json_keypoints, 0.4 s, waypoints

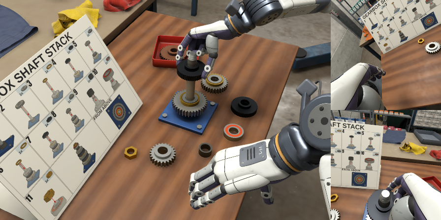R 649 -262 897, 26 43 -87, 86 -52 0, 44, tips 16 7 125, 15 86 125, 6 45 62, -10 43 56, -22 42 51. L 543 121 929, 0 0 -100, -100 0 0, 96, tips 15 12 123, 21 -106 124, 4 -106 125, -13 -107 122, -28 -104 102. Base. Camera 600 469 1435, 11 -72 -69, -99 -16 0
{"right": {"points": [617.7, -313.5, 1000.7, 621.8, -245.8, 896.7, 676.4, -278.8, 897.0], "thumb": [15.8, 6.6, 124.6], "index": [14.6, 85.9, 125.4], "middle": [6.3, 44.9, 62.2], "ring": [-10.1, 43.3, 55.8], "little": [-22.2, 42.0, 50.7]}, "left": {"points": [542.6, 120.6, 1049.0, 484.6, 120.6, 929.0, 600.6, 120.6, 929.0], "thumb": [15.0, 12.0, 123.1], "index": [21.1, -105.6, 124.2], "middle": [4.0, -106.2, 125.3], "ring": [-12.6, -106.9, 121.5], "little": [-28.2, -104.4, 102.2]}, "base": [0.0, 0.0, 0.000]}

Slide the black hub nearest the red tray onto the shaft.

{"right": {"points": [617.7, -313.2, 937.2, 628.2, -249.4, 833.2, 670.0, -274.7, 833.4], "thumb": [18.7, 45.3, 117.0], "index": [18.5, 48.6, 117.5], "middle": [6.3, 44.9, 62.1], "ring": [-10.2, 43.5, 55.7], "little": [-21.6, 41.6, 51.0]}, "left": {"points": [542.9, 120.7, 1049.0, 484.9, 120.6, 929.0, 600.9, 120.6, 928.9]}}
